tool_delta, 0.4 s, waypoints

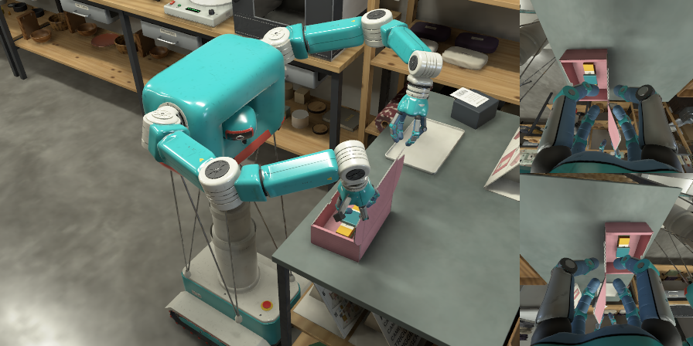R 188 953 979, 16 94 31, -25 -26 93, 33, tips 0 -23 123, 23 0 123, 0 23 123, -23 0 123. L 354 953 1246, -20 94 -29, 95 26 16, 33, tips 0 23 123, 23 0 123, 0 -23 123, -23 0 123. Base. Camera 1206, -4 65 76, 100 6 0

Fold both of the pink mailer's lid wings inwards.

R496495501500500500499t500501500i500500500m500500500r500500500 L495505500500500500501t500500500i500500500m500500500r500500500 B496500500
